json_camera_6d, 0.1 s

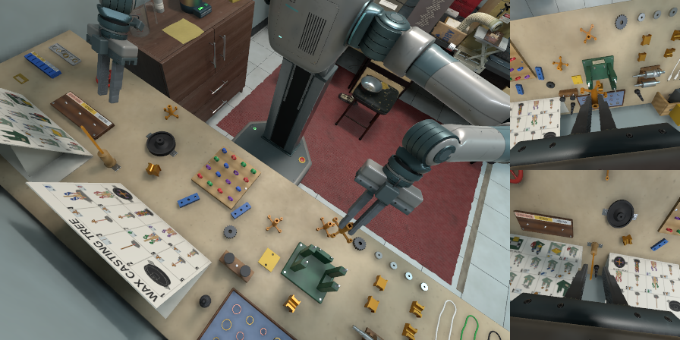R -423 -217 717, -39 74 54, 81 56 -18, 35. L 231 139 617, -40 74 54, 81 56 -18, 15. Base. Camera 1696, 12 -46 -88
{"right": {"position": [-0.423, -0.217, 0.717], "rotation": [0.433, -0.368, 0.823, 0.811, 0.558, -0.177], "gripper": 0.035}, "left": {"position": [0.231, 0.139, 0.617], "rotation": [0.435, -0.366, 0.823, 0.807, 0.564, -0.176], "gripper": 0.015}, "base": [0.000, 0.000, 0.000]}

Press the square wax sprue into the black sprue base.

{"right": {"position": [-0.441, -0.183, 0.756], "rotation": [0.433, -0.368, 0.823, 0.811, 0.557, -0.178], "gripper": 0.035}, "left": {"position": [0.177, 0.101, 0.629], "rotation": [0.437, -0.366, 0.821, 0.806, 0.564, -0.178], "gripper": 0.000}, "base": [0.000, 0.000, 0.000]}
